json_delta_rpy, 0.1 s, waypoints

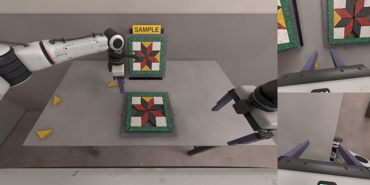R 300 -340 86, 0 0 -100, -100 0 0, 128. L 526 89 55, 0 0 -100, -100 -9 0, 55. Base. Head 0 53. Camera 145 0 500, 61 0 -79, 0 -100 0

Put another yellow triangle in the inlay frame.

{"right": {"position": {"x": -0.2, "y": 0.1, "z": 0.3}, "rotation": {"roll": -0.2, "pitch": 0.1, "yaw": 0.0}}, "left": {"position": {"x": 44.5, "y": 53.4, "z": -1.4}, "rotation": {"roll": 0.3, "pitch": -0.2, "yaw": -0.5}}, "head": {"pan": -0.1, "tilt": -0.1}}
